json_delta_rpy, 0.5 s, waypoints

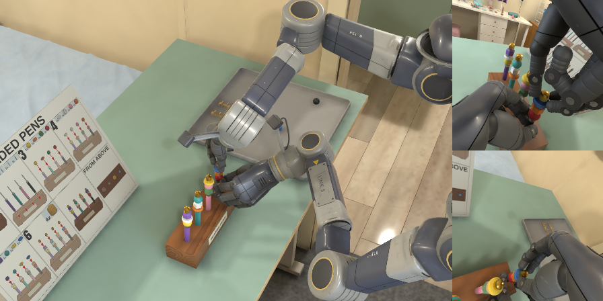R 523 -125 156, -1 1 -100, 39 -92 -1, 11, tips 14 34 125, 24 59 125, 6 60 126, -10 41 61, -21 40 55. L 523 -126 85, 74 -35 -58, -43 -90 0, 5, tips 15 -37 124, 21 -55 125, 4 -58 125, -12 -52 122, -27 -52 109. Base. Camera 393 808 1111, 9 -71 -70, -99 -12 0

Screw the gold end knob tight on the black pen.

{"right": {"position": {"x": -0.8, "y": -0.9, "z": 0.6}, "rotation": {"roll": 0.1, "pitch": 0.0, "yaw": -0.3}, "grip": 0.17, "thumb": {"thumb_x": 0.8, "thumb_y": -3.0, "thumb_z": -1.0}, "index": {"index_x": 0.0, "index_y": 3.6, "index_z": 0.0}, "middle": {"middle_x": 0.0, "middle_y": 2.9, "middle_z": 0.2}, "ring": {"ring_x": 0.0, "ring_y": 0.0, "ring_z": 1.5}, "little": {"little_x": 0.0, "little_y": 0.0, "little_z": 1.5}}, "left": {"position": {"x": -0.3, "y": -0.7, "z": 0.5}, "grip": 0.00, "thumb": {"thumb_x": 0.8, "thumb_y": -17.1, "thumb_z": -6.2}, "index": {"index_x": -0.9, "index_y": 9.5, "index_z": -3.8}, "middle": {"middle_x": 0.6, "middle_y": 7.4, "middle_z": -3.0}, "ring": {"ring_x": 0.0, "ring_y": 0.1, "ring_z": 0.0}, "little": {"little_x": -0.5, "little_y": -0.2, "little_z": 0.1}}, "base": {"forward": -0.2, "left": -0.1, "turn_left": 0.0}}
